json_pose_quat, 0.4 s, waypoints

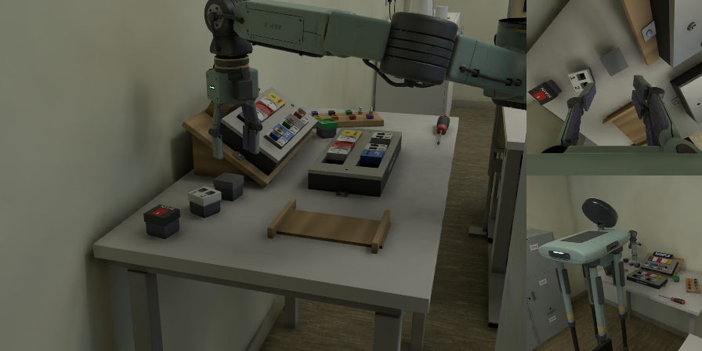R 764 103 116, 0 -1 -100, -72 -69 1, 60. Base. Camera 495 1167 464, 18 -92 -35, -98 -19 -1
{"arm": {"position": [0.764, 0.103, 0.116], "rotation": [0.004, 0.920, -0.392, 0.000], "gripper": 0.060}, "base": [0.000, 0.000, 0.000]}

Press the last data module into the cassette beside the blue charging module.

{"arm": {"position": [0.811, 0.161, 0.091], "rotation": [0.000, 0.956, -0.292, 0.001]}}
